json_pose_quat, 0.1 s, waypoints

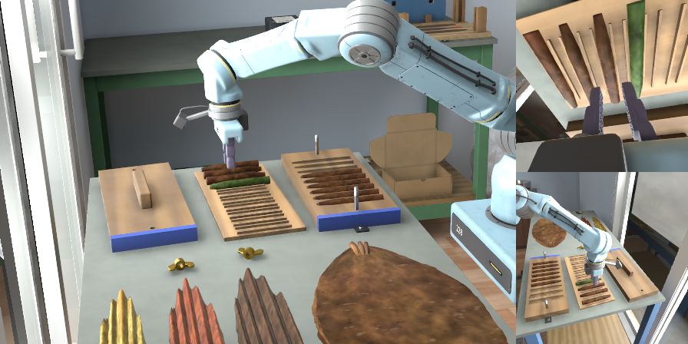R 639 -169 57, 0 1 -100, -5 100 1, 23. Camera 813 1495 627, -13 -93 -34, -99 16 -5
{"arm": {"position": [0.639, -0.169, 0.057], "rotation": [0.001, 0.026, -1.000, -0.003], "gripper": 0.023}}

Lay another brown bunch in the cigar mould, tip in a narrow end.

{"arm": {"position": [0.638, -0.168, 0.035], "rotation": [-0.001, 0.025, -1.000, -0.002]}}
